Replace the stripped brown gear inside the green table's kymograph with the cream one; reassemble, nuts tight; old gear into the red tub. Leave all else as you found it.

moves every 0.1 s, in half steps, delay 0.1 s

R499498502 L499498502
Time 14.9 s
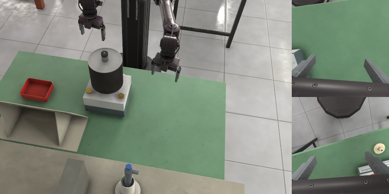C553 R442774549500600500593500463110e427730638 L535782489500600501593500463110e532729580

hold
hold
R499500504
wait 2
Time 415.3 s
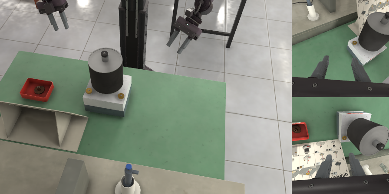C553 R420718498524593471596473493038e361656579 L539729482447566448430501572050e615683583

hold
hold
hold
hold
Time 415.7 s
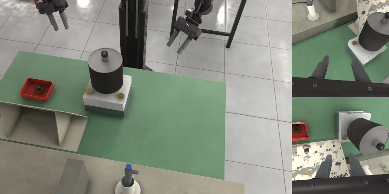C553 R420718498524593471596473493038e361656579 L539729482447566448430501572050e615683583

hold
hold
hold
hold
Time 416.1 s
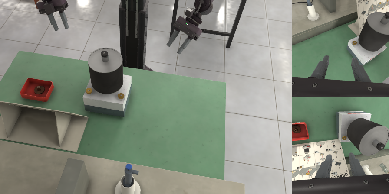C553 R420718498524593471596473493038e361656579 L539729482447566448430501572050e615683583

done
